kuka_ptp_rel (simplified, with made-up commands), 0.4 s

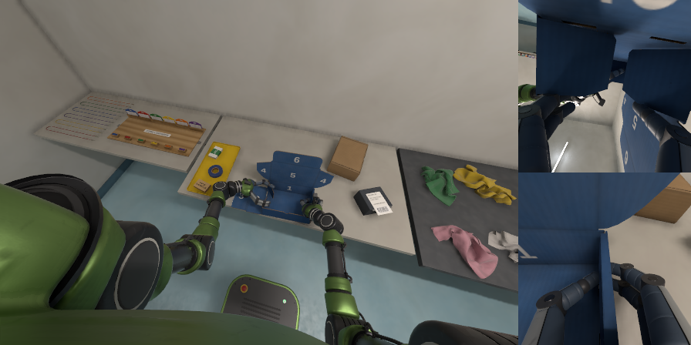R joints -6 -6 88 48 -46 46, 585 -130 839, 79 -5 -61, 5 -99 16, 5, tips 0 -14 142, 12 11 146, -12 7 145. L joints 12 9 59 91 -62 160, 536 83 887, -3 -99 -13, 100 -2 -9, 83, tips 0 49 145, 12 -52 147, -12 -49 147. Torso joints 703. Base. Head 15 55. Camera 97 19 1699, 56 15 -82, 26 -97 0

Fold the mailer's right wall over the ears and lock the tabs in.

R: PTP_REL {A1 -0.63, A2 0.01, A3 0.10, A4 -1.85, A5 0.54, A6 1.33}
R: GRIP(0.4)
R: SET_thumb({thumb_x 0.0, thumb_y -2.6, thumb_z 1.4})
R: SET_index({index_x 0.0, index_y -3.5, index_z -2.0})
L: PTP_REL {A1 0.00, A2 -0.07, A3 0.14, A4 -0.03, A5 0.00, A6 0.07}
L: GRIP(83.7)
